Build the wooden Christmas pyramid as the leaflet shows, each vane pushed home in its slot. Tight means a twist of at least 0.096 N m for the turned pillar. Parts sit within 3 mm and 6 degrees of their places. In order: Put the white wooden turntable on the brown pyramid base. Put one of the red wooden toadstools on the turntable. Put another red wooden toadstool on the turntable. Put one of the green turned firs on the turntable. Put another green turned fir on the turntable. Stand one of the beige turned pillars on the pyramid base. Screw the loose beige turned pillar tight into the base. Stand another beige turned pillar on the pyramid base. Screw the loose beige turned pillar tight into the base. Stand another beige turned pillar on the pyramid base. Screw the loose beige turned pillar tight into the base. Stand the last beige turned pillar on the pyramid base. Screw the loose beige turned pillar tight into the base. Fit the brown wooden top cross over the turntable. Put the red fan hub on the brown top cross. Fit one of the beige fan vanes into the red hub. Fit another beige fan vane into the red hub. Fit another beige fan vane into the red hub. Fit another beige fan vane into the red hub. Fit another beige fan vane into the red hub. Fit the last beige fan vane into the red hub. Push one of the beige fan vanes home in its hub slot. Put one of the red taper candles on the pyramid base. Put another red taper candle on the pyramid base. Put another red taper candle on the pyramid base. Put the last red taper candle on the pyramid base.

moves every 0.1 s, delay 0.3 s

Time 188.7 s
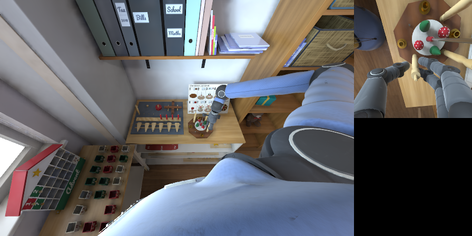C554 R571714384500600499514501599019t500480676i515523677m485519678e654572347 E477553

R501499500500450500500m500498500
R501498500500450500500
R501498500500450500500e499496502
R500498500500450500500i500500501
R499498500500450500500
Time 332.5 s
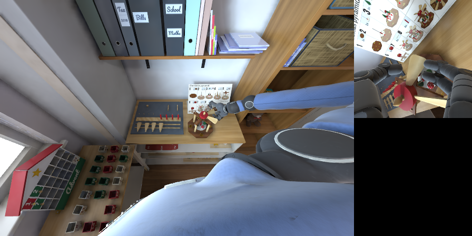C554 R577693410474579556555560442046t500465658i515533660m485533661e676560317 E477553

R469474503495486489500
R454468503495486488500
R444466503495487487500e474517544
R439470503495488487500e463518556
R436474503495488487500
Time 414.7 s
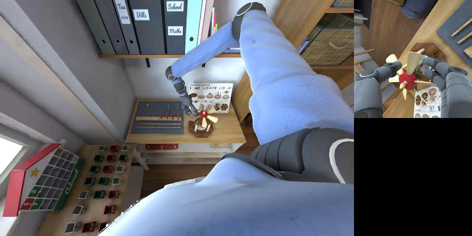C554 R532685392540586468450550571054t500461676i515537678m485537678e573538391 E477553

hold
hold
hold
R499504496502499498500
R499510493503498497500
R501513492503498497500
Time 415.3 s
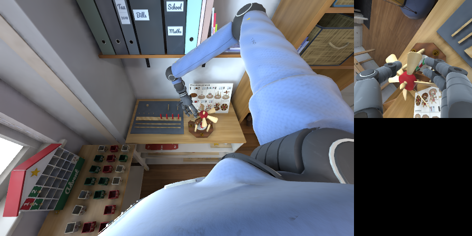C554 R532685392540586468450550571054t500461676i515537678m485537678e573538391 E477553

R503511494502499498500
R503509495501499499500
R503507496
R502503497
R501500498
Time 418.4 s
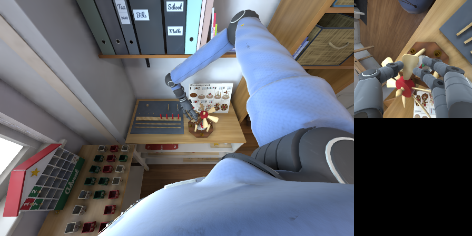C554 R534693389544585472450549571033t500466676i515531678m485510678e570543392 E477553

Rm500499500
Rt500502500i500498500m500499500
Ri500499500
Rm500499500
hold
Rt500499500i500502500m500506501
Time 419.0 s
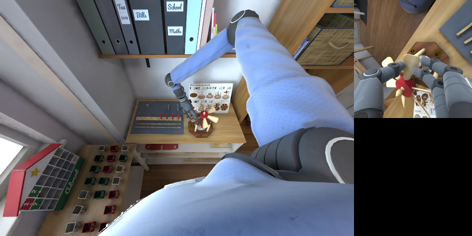C554 R534693389544585472450549571025t500470676i515527677m485508677e570543392 E477553

Rt500495501i500506501m500519502
Rt500492501i500509501m500525501
Rt500493501m500523500
Rt500495500i500505500
Rt500498500
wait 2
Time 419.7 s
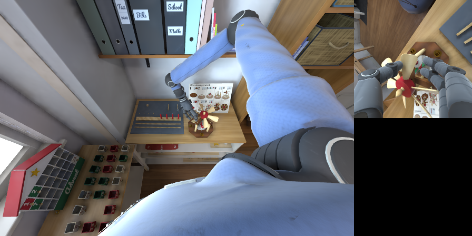C554 R534693389544585472450549571049t500463677i515535678m485533678e569543392 E477553

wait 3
R501500496498500500500
R502501494497499501500
R502501494496499501500
R502500494496499501500i500499500
R502501494496499501500t500503499i500497499m500497499
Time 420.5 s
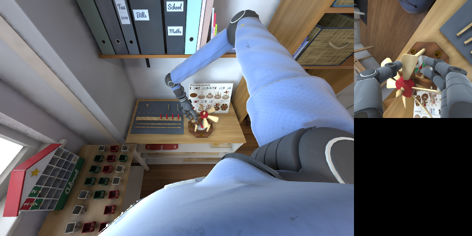C554 R534693389544585471450550571053t500461677i515536678m485537678e570543392 E477553

R502501494496499501500t500503500i500498500m500498500
Ri500498500m500498500
R500499497499500500500i500500501
hold
hold
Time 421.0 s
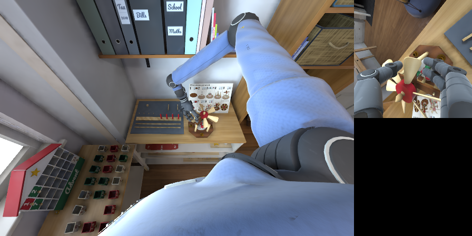C554 R535694386543584466448554566049t500463676i515535678m485535678e571545392 E477553

hold
R500498499i500500499
R500497499t500504500i500495499m500496500
Rt500505500i500494499
Rt500505500i500495500m500496500
Rt500501500i500500501m500496500
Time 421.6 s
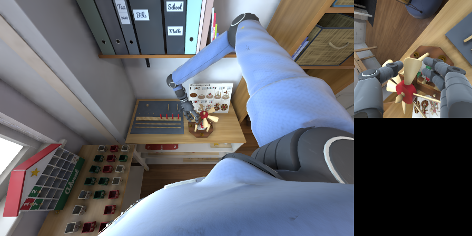C554 R535694386543583465447555565048t500464677i515534678m485534678e571545392 E477553

Rt500499500i500501500m500496500
Rt500499500m500496501
Rm500496501
Rm500495500
Rm500494500
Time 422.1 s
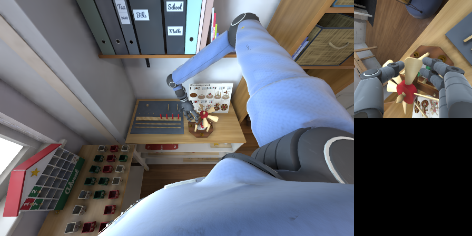C554 R535694386543583465447555565040t500467677i515532678m485528678e571545392 E477553

Rm500494500
Rt500503499i500498500m500498499
Rt500507498i500496499m500497498
Rt500508498i500495499m500497498
Rm500495498
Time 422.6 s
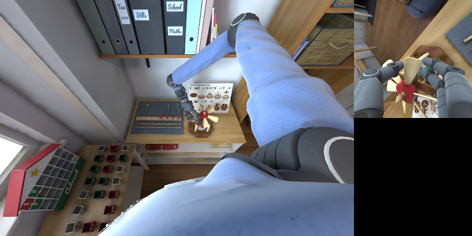C554 R535694386543583465447555565039t500466677i515532678m485523679e571545392 E477553

hold
Rt500504500i500497500m500495499
Rt500504499
Rm500496499
Ri500498499
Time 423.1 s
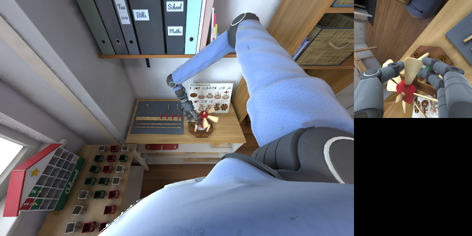C554 R535694386543583465447555565036t500469676i515530678m485524678e571545392 E477553

hold
Rt500505499i500497499m500495499
R500498499t500506498i500496499m500494498
R500497499499499501500t500507498e499499500
R501497500498499502500e501497500
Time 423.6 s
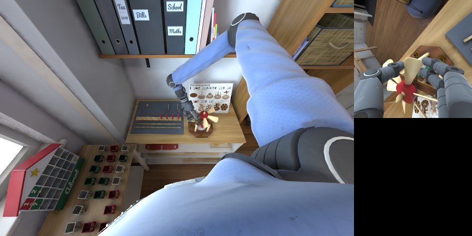C554 R535694386543583465447555565036t500469676i515530678m485524678e571545392 E477553

R501497500498499502500i500496499e502498500
R502497500e504501500
R501497500499499501500e503502500
R501497500498499502500e503500500
R501497500498499502500e503500500
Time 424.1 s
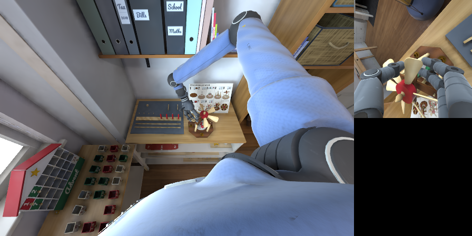C554 R536693386542583464445555563035t500469676i515530678m485524678e572544392 E477553

R501497499498499501500
R501497499498499501500
R501496500
R501497500499499501500
R501498499
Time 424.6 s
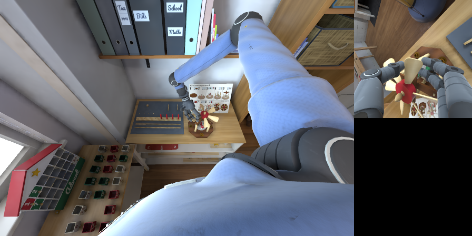C554 R537693387540583462443555560035t500469676i515529677m485524678e573544392 E477553

R501498499500500501500
R500498499t500503500
Rt500500501m500499501
hold
Rt500501500m500498500
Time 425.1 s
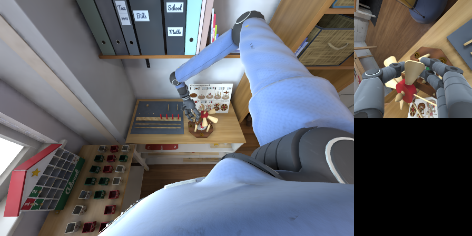C554 R537693387539583461441555559026t500475675i515527677m485519677e575544391 E477553

Ri500499501
Rt500497500i500502501m500504500
Rt500490501i500508501m500513501
Rt500486501i500512501m500519501
Rt500488501m500516500
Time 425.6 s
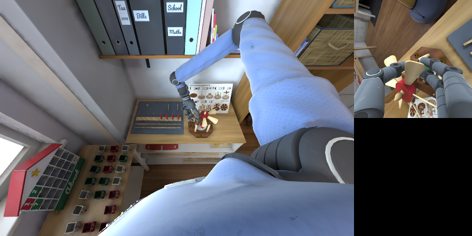C554 R537693387539583461441555559025t500475675i515526677m485518677e575544391 E477553

Ri500506500m500510500
hold
hold
hold
hold
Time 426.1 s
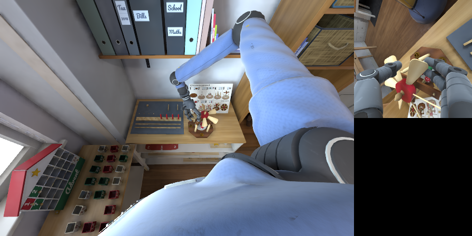C554 R537693387539583461441555559055t500460677i515538678m485537678e575544391 E477553

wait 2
R500499498500499500500
R500498498500498500500
R500498497500497500500
R500497496500496500500
R501497495500495500500
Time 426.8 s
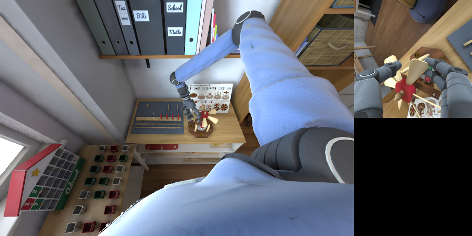C554 R537693387539583461440555559056t500460677i515538678m485538678e575544391 E477553

R501496495500494500500
R501496494500493499500
R501496495500493499500
R500497495500493500500
R501497495500493500500
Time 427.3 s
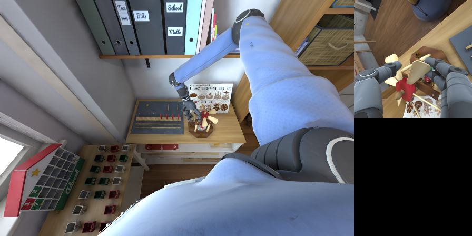C554 R538692386542583465436555553056t500460677i515538678m485538678e574542392 E477553

R501497495500494500500
R501497496500495500500
R501497497
R500497497500498500500
R500498498
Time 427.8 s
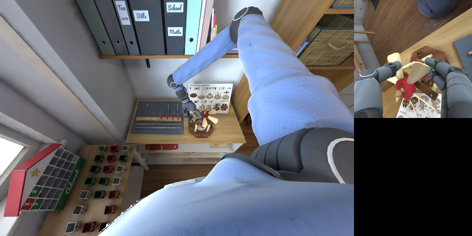C554 R539691384547583470430555545056t500460677i515538678m485538678e571541392 E477553

R499498499
R497496500
R494492501e494496500
R493491501e493495500
R492491500
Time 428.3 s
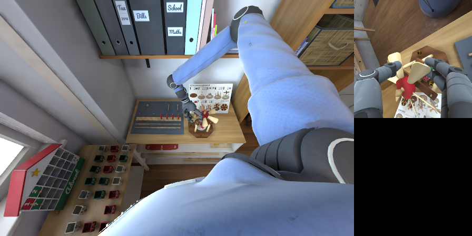C554 R539690384547583471429555543056t500460677i515538678m485538678e571540392 E477553

R489490497
R486490493
R485490490
R485491490
R488493492
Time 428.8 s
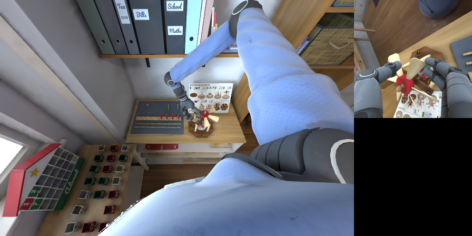C554 R535685384547583471429555543056t500460677i515538678m485539678e569536392 E477553

R491495494
R495497496
hold
R499498498
hold
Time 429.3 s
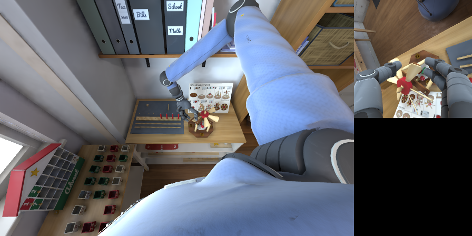C554 R529682381547583471429555543056t500460677i515538678m485539678e565535392 E477553

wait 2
Rt500497501i500503501m500502501
Rt500485504i500515503m500515503
Rt500471505i500531504m500530504
Rt500458501i500544500m500544500
Rt500465497
Ri500523496m500523496
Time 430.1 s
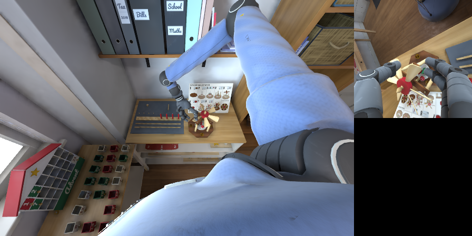C554 R529682380547583471429555543064t500456678i515542679m485543680e565535392 E477553

Rt500487496m500510497
hold
Rt500496499i500502499
R500499499t500509500i500493500m500493500
R500500500501501501500t500514500i500489500m500489500
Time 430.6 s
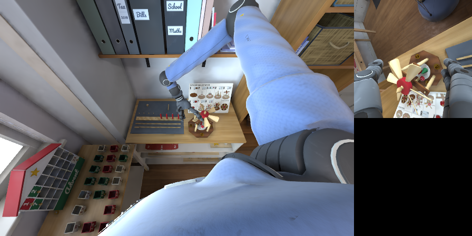C554 R529682380547583471429555543152t500411678i515589679m485588679e565535392 E477553

R501500500500502501500i500489499m500489499
R502500500500502501500t500509499i500490499m500490499
R502501501500502501500t500507499i500490499m500489499
R502501501500503501500t500507500i500488500m500488500
R503500502499503501500t500506500i500488500m500488500e504501500
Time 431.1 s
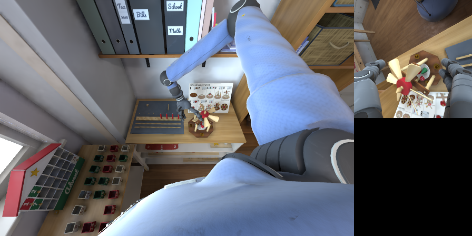C554 R529682381546584471429555544138t500419677i515579679m485579679e566535392 E477553

R503500502499503501500t500507500i500488500m500487500
R503501502499503501500t500507500i500488500m500488500
R504502502499503501500t500508500i500488500m500488500
R504501503499503501500t500508500i500488500m500487499
R503501503499503501500t500509500i500488495m500488494
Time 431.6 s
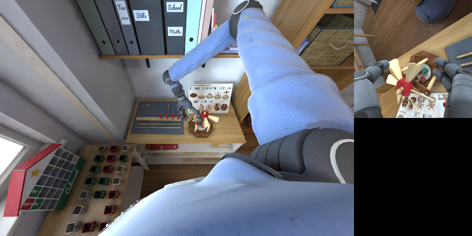C554 R530684382543584468430554547110t500430677i515562678m485562678e569537392 E477553

R503501502499503501500t500510500i500488490m500488489
R503500502499503501500t500510500i500487483m500488484
R503500503500503500500t500509500i500495493m500496493
R503501503500503500500t500512493i500496493m500496493
R502501503499503501500t500512488i500498496
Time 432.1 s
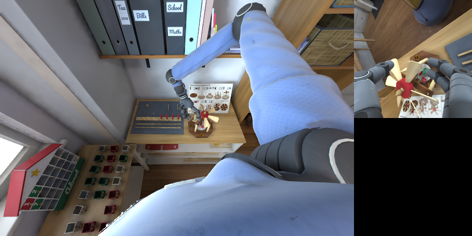C554 R532686384540584463432554549078t500442677i515543673m485542672e573538391 E477553

R502500503499503501500t500512485
R503500503499502501500t500508493i500499498m500498498
R503500503499502501500t500502503i500497499m500497499
R502500502499502501500t500498502i500501500m500501500
R501500502500502500500t500501494i500501500m500501500
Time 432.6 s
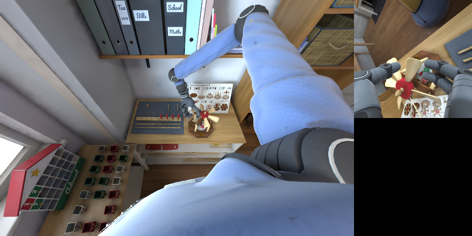C554 R534687386537584460434554552051t500461666i515534660m485534660e576539391 E477553

R501500501500502500500t500501497i500499500m500499500
R501500501500502500500t500500497i500501500m500501500
R501500500499502500500t500500498
R501501500499502500500i500501500
R501501499
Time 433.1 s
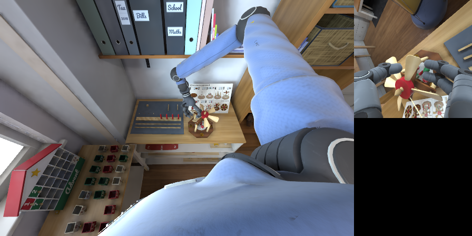C554 R535688388534584457435554554047t500464661i515534660m485533660e578541391 E477553

R501500498500501501500
R501500498500502501500
R501500498
R500501497
R500501497
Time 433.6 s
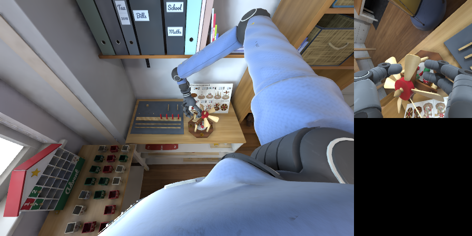C554 R536689389532583455436554555048t500464659i515534660m485534660e579542390 E477553

R500501497
hold
R500500498
R501500498
hold
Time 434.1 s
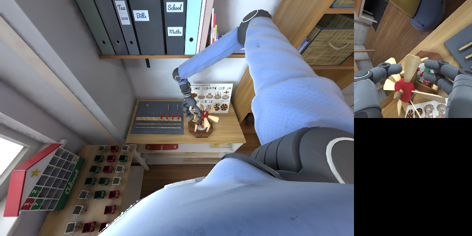C554 R536690388531584455437554556048t500464659i515534660m485534660e580543390 E477553

R500499498
R499499498
hold
hold
hold
hold
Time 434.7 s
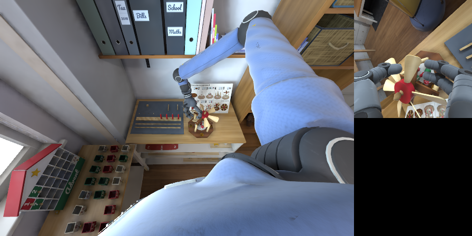C554 R537690388531584455437554556048t500464659i515534660m485534660e581543390 E477553

hold
R501502497500500499500t500501500i500499500m500499500
R502505496t500503499i500498499m500498499
R502506495500500498500t500501500i500499500m500499500
R502504496t500502500i500498500m500498500
R501504496501499499500t500499500i500501501m500501501
R502504496501499499500e494503501
R501502496
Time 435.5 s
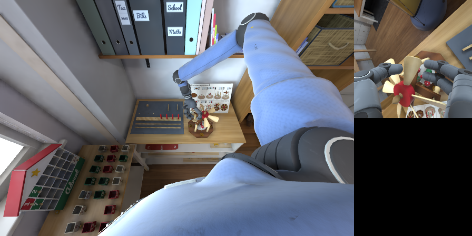C554 R537693387533583455438555556045t500466659i515533660m485533659e580545391 E477553

hold
hold
Rt500503500i500495500m500496500
Rm500495500
Rt500504500i500495500m500495500
Rt500506500i500495500m500495500
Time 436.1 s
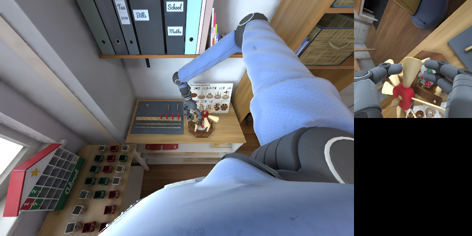C554 R538694386534583456438555555046t500465659i515534660m485534660e578545391 E477553

Ri500495500m500495500
Rt500499500i500499500m500495500
Ri500499499m500495500
Rm500495500
Rm500495500
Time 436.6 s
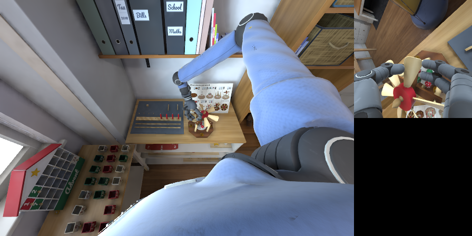C554 R538694386534583456438555555035t500470659i515529661m485527660e578545391 E477553

Rm500495500
Rm500495500
Rt500504499i500499499m500500499
Rt500506498i500497499m500499498
Rt500508498i500496499m500498498
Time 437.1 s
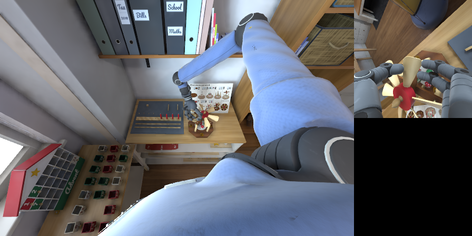C554 R538694386534583456438555555034t500468659i515528660m485520660e578545391 E477553

Rt500506498m500496498
Rt500506498i500495498m500495498
hold
hold
hold
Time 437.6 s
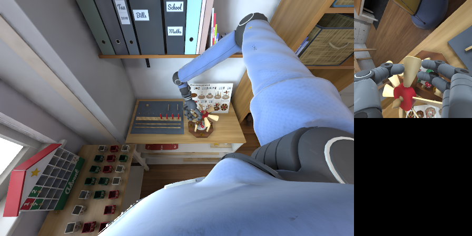C554 R538694386534583456438555555033t500469659i515528660m485521660e578545391 E477553

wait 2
R498499498
R497499497
R497499496
R497498496
R497498496
R497498496
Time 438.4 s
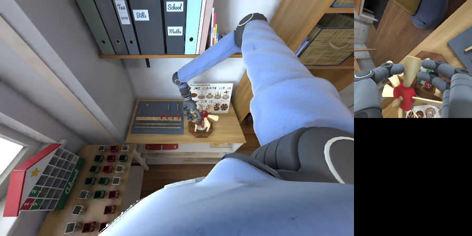C554 R538694385534583456438555555033t500469659i515528660m485521660e578545391 E477553

R497499496
R496499497
R496499497
R496498496
R497498496
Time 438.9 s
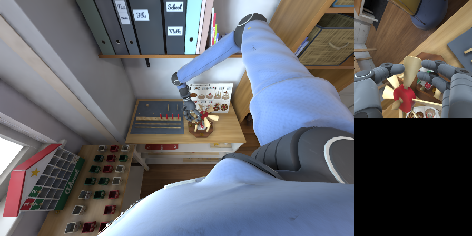C554 R536694384534583456438555555033t500469659i515528660m485521660e578545391 E477553

R497498496
R496499496
R496499496
R496499497
R497498497
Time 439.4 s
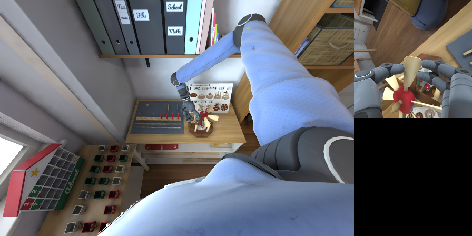C554 R535694383534583456438555555033t500469659i515528660m485521660e577546391 E477553

R497498497
R498499497
hold
hold
hold
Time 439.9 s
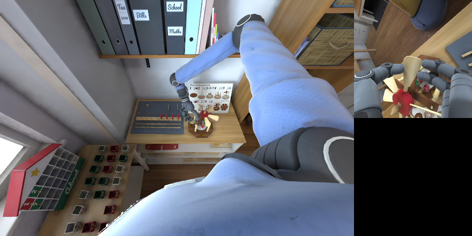C554 R533694382534583456438555555033t500469659i515528660m485521660e576546391 E477553

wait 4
R502496499499499501500
R504494499497498503500
R504494499497498504500
R504495499497498504500
R502496499
hold
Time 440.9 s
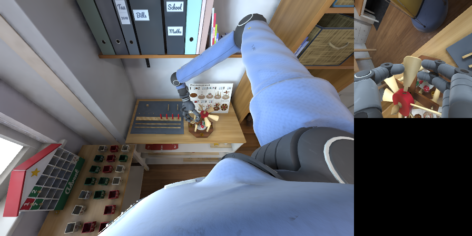C554 R534693382533582454435555553033t500469659i515528660m485521660e578546391 E477553

hold
hold
hold
hold
hold
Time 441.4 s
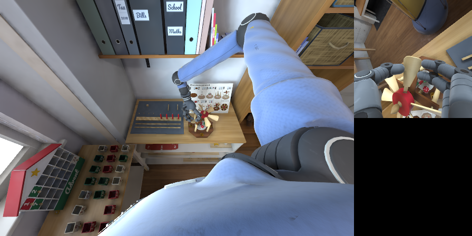C554 R535692382531582453433554551033t500469659i515528660m485521660e580545391 E477553

R500498499
R501498500
hold
R501499500
R501499500
hold
R501498499
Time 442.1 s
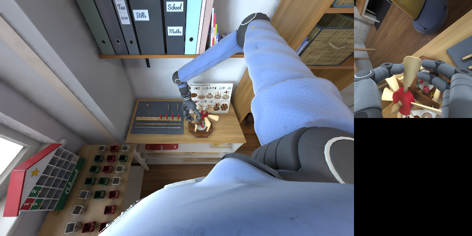C554 R535692382531582453433554551033t500469659i515528660m485521660e580545391 E477553

R501498500
R501499500
R501499500
R501498500e498498501
R501498500
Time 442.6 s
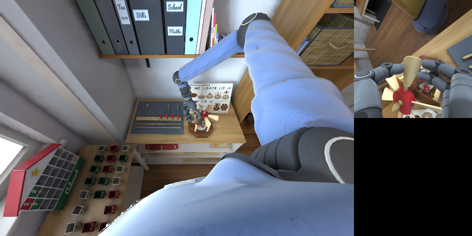C554 R536692383531582453433554551033t500469659i515528660m485521660e581545390 E477553

R501498500499499501500
R502498500
R502498500
R502499500
R503499500
